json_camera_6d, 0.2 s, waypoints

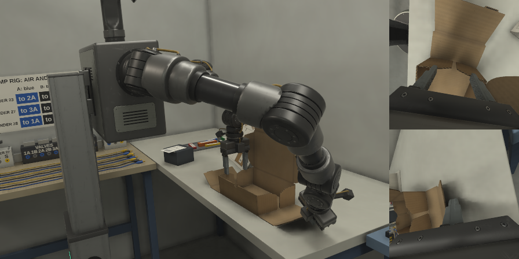R 365 278 1061, 19 58 79, 42 68 -60, 0. L 166 158 1393, 7 98 21, 88 -16 45, 78. Base. Camera 540, -7 -98 -21
{"right": {"position": [0.365, 0.278, 1.061], "rotation": [0.890, -0.442, 0.112, 0.416, 0.685, -0.599], "gripper": 0.000}, "left": {"position": [0.166, 0.158, 1.393], "rotation": [-0.469, -0.154, 0.870, 0.881, -0.155, 0.448], "gripper": 0.078}, "base": [0.000, 0.000, 0.000]}

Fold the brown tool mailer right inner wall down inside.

{"right": {"position": [0.352, 0.273, 1.084], "rotation": [0.892, -0.439, 0.105, 0.409, 0.685, -0.603], "gripper": 0.000}, "left": {"position": [0.163, 0.171, 1.394], "rotation": [-0.469, -0.151, 0.870, 0.881, -0.158, 0.447], "gripper": 0.080}, "base": [0.000, 0.000, 0.000]}
